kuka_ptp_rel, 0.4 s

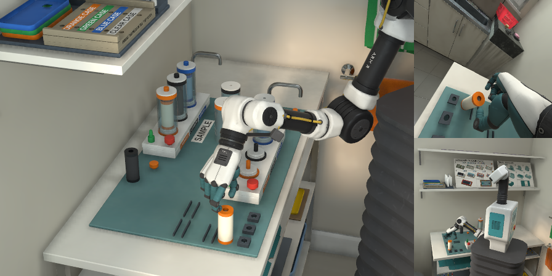R joints 13 9 103 25 -81 -25, 495 -221 928, 1 1 -100, 87 48 1, 31, tips 16 15 107, 16 79 108, 7 44 74, -10 40 66, -21 39 60. Torso joints 456. Base. Camera 1228 858 1889, -46 -72 -51, -84 54 -1

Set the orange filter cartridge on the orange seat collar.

PTP_REL {A1 0.64, A2 -0.25, A3 -1.03, A4 0.23, A5 0.08, A6 -0.98}
GRIP(30.9)
